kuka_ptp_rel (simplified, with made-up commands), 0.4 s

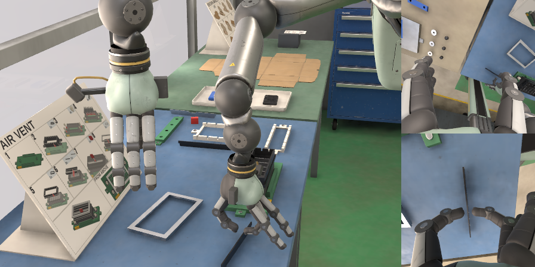R joints 73 -10 -113 82 -68 -13 12, 368 117 32, 0 0 -100, -99 16 0, 13, tips 0 -16 129, 23 102 129, 0 14 131, -23 99 132. L joints -36 128 28 111 -66 23 -114, 479 392 325, -1 1 -100, 34 -94 -1, 126, tips 0 76 145, 23 -74 147, 0 -74 147, -23 -74 147. Torso joints 895. Base. Camera 166 1087 679, 26 -88 -38, -96 -28 -2

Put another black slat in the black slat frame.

R: PTP_REL {A1 -1.67, A2 -0.53, A3 -1.36, A4 -2.46, A5 1.66, A6 -0.49, A7 -1.69}
R: GRIP(12.7)
R: SET_ring({ring_x 0.0, ring_y 0.6, ring_z -1.2})
